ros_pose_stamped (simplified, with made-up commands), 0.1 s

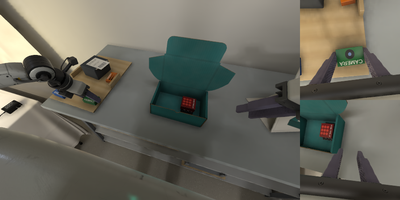R 429 -226 161, 31 30 -90, 2 -95 -31, 39. L 403 415 29, 34 -1 -94, -1 -100 0, 69. Base. Head 17 52. Camera 142 22 483, 59 18 -79, 29 -96 0
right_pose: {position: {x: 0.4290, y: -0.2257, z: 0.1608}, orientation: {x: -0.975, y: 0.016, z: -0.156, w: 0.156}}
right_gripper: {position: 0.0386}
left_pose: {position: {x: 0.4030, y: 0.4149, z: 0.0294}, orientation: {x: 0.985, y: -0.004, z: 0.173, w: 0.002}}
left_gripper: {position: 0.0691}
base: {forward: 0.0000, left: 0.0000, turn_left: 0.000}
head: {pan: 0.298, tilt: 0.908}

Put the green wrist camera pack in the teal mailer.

left_pose: {position: {x: 0.4030, y: 0.4149, z: 0.0364}, orientation: {x: 0.985, y: -0.004, z: 0.173, w: 0.002}}
left_gripper: {position: 0.0591}
head: {pan: 0.296, tilt: 0.907}
